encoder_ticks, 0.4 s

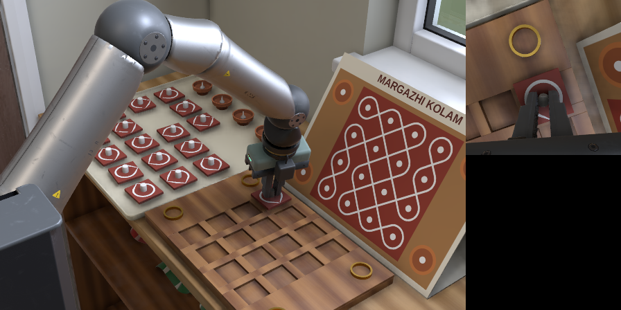R joints 83 39 -2 93 21 44 -83, 150 -573 49, 24 -7 -97, -27 -96 0, 12. Torso joints 458. Camera -678 102 851, 68 -48 -56, -58 -82 0
2988,2493,2024,3108,2286,2552,1102,12,458

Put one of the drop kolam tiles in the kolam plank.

2989,2498,2026,3110,2288,2546,1099,31,458
